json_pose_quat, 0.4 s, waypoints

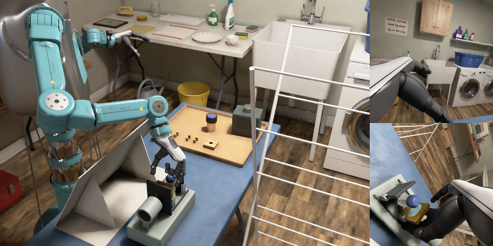R 324 -557 169, -39 -12 -91, 71 -67 -22, 47, tips 15 4 124, 15 89 125, 6 43 74. L 409 167 332, 77 -34 -54, -55 -78 -30, 96, tips 15 12 123, 21 -106 124, 4 -106 125. Base. Camera 123 -1422 909, 25 82 -52, 96 -29 0
{"right": {"position": [0.324, -0.557, 0.169], "rotation": [0.028, -0.890, -0.406, 0.205], "gripper": 0.047, "thumb": [0.015, 0.004, 0.124], "index": [0.015, 0.089, 0.125], "middle": [0.006, 0.043, 0.074]}, "left": {"position": [0.409, 0.167, 0.332], "rotation": [0.012, 0.812, -0.332, 0.479], "gripper": 0.096, "thumb": [0.015, 0.012, 0.123], "index": [0.021, -0.106, 0.124], "middle": [0.004, -0.106, 0.125]}, "base": [0.000, 0.000, 0.000]}

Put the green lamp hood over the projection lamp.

{"right": {"position": [0.324, -0.557, 0.178], "rotation": [0.029, -0.890, -0.405, 0.207]}, "left": {"position": [0.409, 0.167, 0.331]}}
